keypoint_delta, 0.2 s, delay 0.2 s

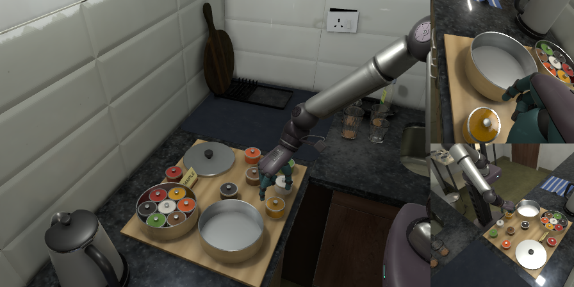R 141 740 723, 5 99 -13, -90 -1 -44, 50, tips 15 2 124, 16 92 126, 6 43 74, -10 41 66, -21 39 60. Base. Camera 834, -3 61 79, 100 5 0

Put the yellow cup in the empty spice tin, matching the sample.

R509495477491501535486502525t500500500i499501500m500500499r500500500l500500499 B500500500
